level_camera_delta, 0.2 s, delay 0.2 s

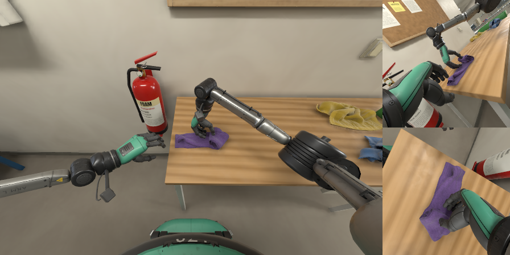R 76 454 355, 58 80 -14, -78 60 20, 31, tips 15 24 125, 21 70 126, 4 70 126, -13 71 121, -27 73 109. L -130 431 255, 47 79 38, -60 61 -51, 44, tips 15 -18 124, 21 -77 125, 4 -76 125, -12 -77 121, -27 -78 109. Base. Head 0 43. Camera 1316, 0 75 66, 100 0 0

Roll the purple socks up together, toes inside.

R501479500506502520510t500496500i500503500m500505500r500503500l500503500 L500500500500500500501t500500501m500500500r500500500l500500500 B500500500
